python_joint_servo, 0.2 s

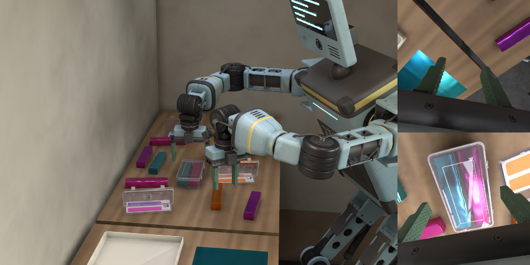R joints 116 46 -93 92 -91 86 159, 551 -268 77, -1 -1 -100, -92 39 1, 108. L joints 120 26 -85 88 92 -97 -18, 546 115 159, -1 1 -100, -99 -17 1, 55. Torso joints 389. Base. Camera 1060 1621 950, -26 -89 -37, -96 28 0
right.servo_j([2.026, 0.798, -1.621, 1.610, -1.596, 1.506, 2.783])
right.gripper.move(0.108)
left.servo_j([2.099, 0.450, -1.483, 1.536, 1.602, -1.686, -0.308])
left.gripper.move(0.055)
torso.move(0.389)
base.move(0.000, 0.000, 0.000)

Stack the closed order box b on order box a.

right.servo_j([2.025, 0.796, -1.620, 1.608, -1.597, 1.506, 2.793])
